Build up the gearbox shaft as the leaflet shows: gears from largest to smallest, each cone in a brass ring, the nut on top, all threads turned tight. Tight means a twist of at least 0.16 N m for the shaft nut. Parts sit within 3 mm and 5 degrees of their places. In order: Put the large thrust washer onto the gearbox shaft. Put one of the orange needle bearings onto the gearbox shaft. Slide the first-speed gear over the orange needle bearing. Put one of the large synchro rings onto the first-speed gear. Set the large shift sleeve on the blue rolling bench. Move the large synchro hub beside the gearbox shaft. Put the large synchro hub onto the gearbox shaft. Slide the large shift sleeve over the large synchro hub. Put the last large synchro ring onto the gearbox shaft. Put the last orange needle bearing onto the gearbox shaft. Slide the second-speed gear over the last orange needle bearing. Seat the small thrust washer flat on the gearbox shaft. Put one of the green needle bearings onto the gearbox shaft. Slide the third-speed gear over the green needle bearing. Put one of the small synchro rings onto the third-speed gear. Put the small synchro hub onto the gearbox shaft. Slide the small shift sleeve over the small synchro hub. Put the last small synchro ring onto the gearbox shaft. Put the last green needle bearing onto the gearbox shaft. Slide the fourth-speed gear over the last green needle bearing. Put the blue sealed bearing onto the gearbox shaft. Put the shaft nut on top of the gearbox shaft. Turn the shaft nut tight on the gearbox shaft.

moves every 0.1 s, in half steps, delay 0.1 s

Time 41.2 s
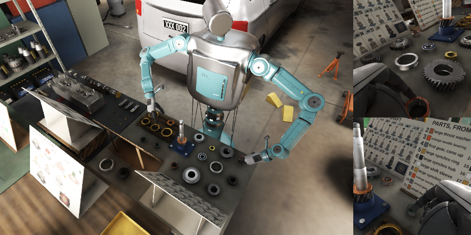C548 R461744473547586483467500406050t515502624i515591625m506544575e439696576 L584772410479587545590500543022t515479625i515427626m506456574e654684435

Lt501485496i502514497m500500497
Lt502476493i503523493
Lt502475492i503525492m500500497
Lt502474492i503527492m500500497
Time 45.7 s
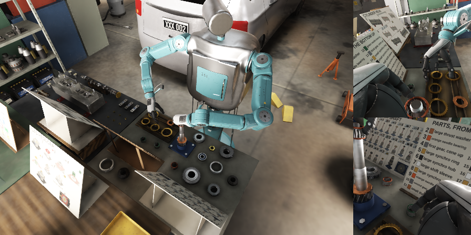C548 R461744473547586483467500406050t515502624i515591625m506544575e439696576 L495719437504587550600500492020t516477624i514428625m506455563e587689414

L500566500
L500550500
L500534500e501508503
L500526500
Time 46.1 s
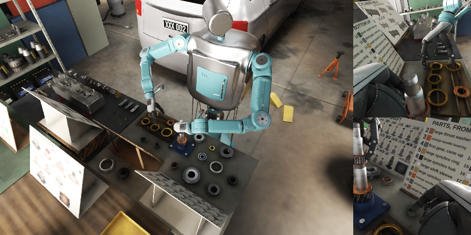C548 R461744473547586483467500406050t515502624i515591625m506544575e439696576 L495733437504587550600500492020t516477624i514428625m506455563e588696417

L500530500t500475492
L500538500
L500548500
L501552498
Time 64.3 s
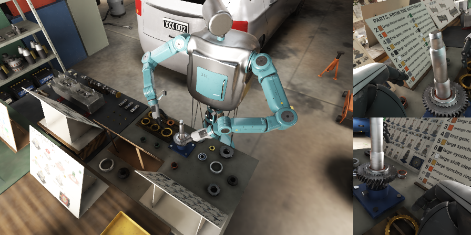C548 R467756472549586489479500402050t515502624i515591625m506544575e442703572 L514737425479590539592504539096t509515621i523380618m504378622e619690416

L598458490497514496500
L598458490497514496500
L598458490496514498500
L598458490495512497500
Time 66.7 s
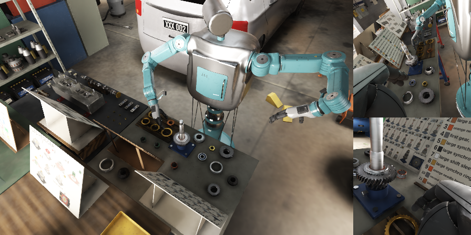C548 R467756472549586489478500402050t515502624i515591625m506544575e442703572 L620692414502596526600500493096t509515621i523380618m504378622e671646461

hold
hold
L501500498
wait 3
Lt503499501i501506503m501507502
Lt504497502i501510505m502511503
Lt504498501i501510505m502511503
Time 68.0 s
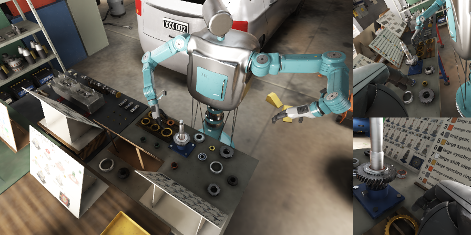C548 R467756472549586489478500402050t515502624i515591625m506544575e442703572 L620692414502596526600500493096t515513623i524392624m506393625e671646461

hold
hold
R503514484 Lt500496502i500499500m500502501
R506530470501500503500 Lt500491503i500501501m500504501
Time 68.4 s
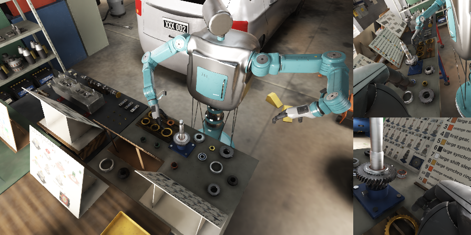C548 R467756471549586489478500402050t515502624i515591625m506544575e442704571 L620692414502596526600500493096t515512623i523397625m506393625e671646461

R506542465 Lt500498501i501500500m500503500
R504544469 Lm500502500
R503542481 L500500500
R499538493
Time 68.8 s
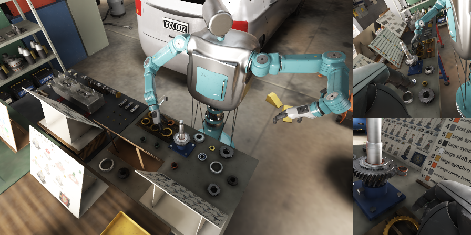C548 R468764465548587490479500402050t515502624i515591625m506544575e445709565 L620692414502596526600500493095t515508624i524399626m506397625e671646461

R500524500
hold
hold
hold
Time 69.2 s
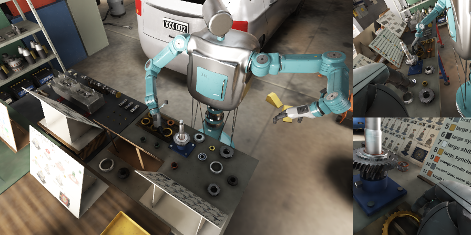C548 R468769464548587490479500402050t515502624i515591625m506544575e447711564 L620692414502596526600500493096t515509624i524399626m506397626e671646460

Rt500505500i500494500
R498500499
Ri500494500
Rt500504500i500495500
Rt500504500i500494500
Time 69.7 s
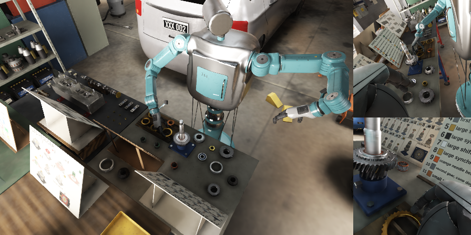C548 R468769464548587490478500402043t515507624i515585625m506544575e447711563 L620692414502596526600500493096t515509624i524399626m506397626e671646460

hold
Rt500504500i500495500
Ri500495500
Rt499504500i499500500
Rt499500500i500499500
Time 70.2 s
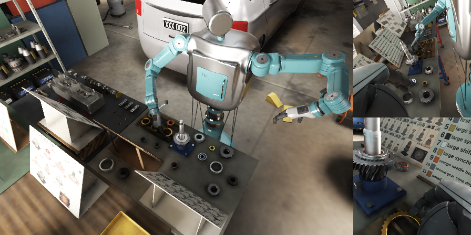C548 R468768464548587489478500402036t516511625i515580625m506544575e447711563 L620692414502596526600500493096t515509624i524399626m506397626e671646460

Rt500510499i501489499m500500498
Rt501520498i502479497m500500497
Rt501527495i502473494m500500497
Rm500500497
R500502500500498500500i503473494m500500497
Ri503473494m500500497
Rm500500497
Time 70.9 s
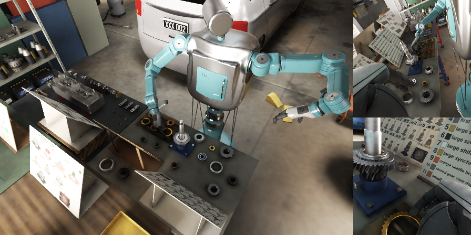C548 R468768464548587489479500402036t516511625i515580625m506544570e447711563 L620692414502596526600500493096t515509624i524399626m506397626e671646460

hold
Rm500500497
R502498501
R502480501m500500497
R500460500
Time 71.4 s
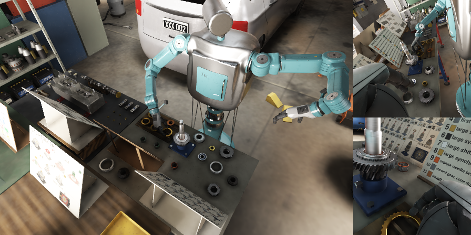C548 R468768464548587490479500402036t516511625i515580625m506544565e446711564 L620692414502596526600500493096t515509624i524399626m506397626e671646460

R502444496 L500500500
R505436494m500501499
R511420487500502500500
R515406483e478478487
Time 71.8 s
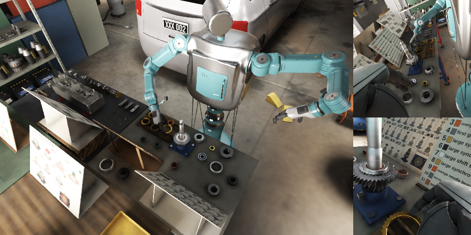C548 R469758464548587490479500402036t516511625i515580625m506544563e444708564 L620692414502596526600500493096t515509624i524399626m506397626e671646460

R519398480
R519398480501502498500
R520398478
R520398478
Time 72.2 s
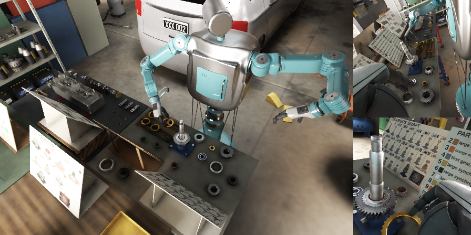C548 R472738460548587489478500403036t516512625i515580625m506545563e440704560 L620692414502596526600500493096t515509624i524399626m506397626e671646460

R519398480498502499500
R519398480
R522400477500502500500
R528406471
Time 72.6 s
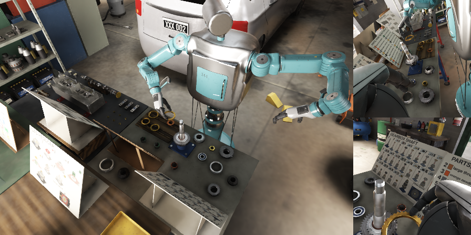C548 R476717456548587488476500403036t515512625i515580625m506545563e437701551 L620692414502596526600500493096t515509624i524399626m506397626e671646460

R543436454
R557468439500502500500
R559496440
R549510450
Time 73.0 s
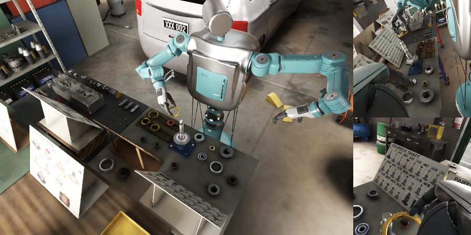C548 R484703447548587488475500403036t515512625i515580625m506545563e438698533 L620692414502596526600500493096t515509624i524399626m506397626e671646460

R536520462
R528522471
R515514483
hold
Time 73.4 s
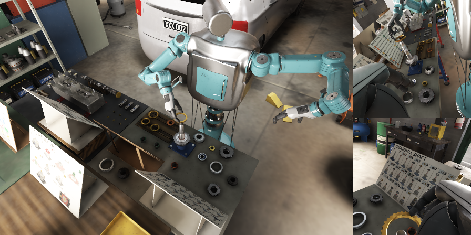C548 R493707438548587488475500403036t515512625i515580625m506545563e443701523 L620692414502596526600500493096t515509624i524399626m506397626e671646460

hold
hold
R497514501
R497530501
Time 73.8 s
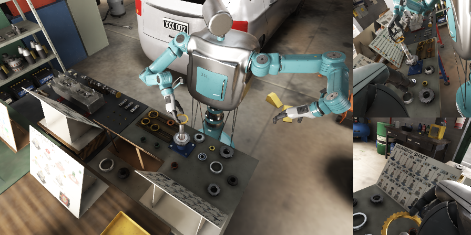C548 R494707438548587487475500403036t515512625i515580625m506545563e443701522 L620692414502596526600500493096t515509624i524399626m506397626e671646460

R497550501
R497566501
R499576502
R500578500
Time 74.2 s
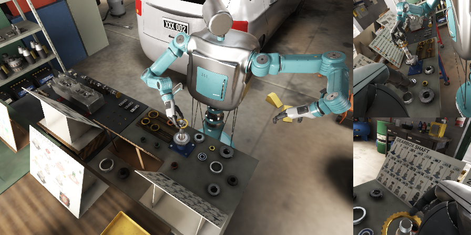C548 R493719438548587488475500403036t515512625i515580625m506545563e445706527 L620692414502596526600500493096t515509624i524399626m506397626e671646460

R500580500
R500580500
R500578500
R500574500
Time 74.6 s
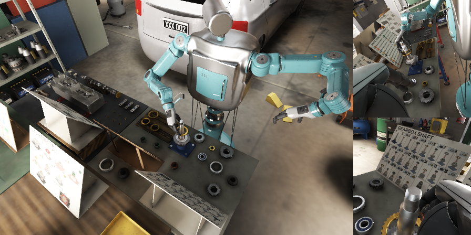C548 R493735438548587488475500403036t515512625i515580625m506545563e448712532 L620692414502596526600500493096t515509624i524399626m506397626e671646460

R502556501e509512513
R501538503
R499524502
R500520500
